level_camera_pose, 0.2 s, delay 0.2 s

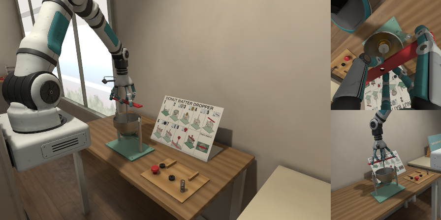R -225 316 1096, 3 100 2, 70 -4 71, 31, tips 0 -22 145, 97 -31 141, 15 19 147, -14 20 147, -96 -32 141. Base. Camera 609, 0 32 95, 100 1 0
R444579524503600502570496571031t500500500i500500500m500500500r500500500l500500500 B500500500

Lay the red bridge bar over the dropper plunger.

R444587524504600502570496571016t500509495m498494497r503493497
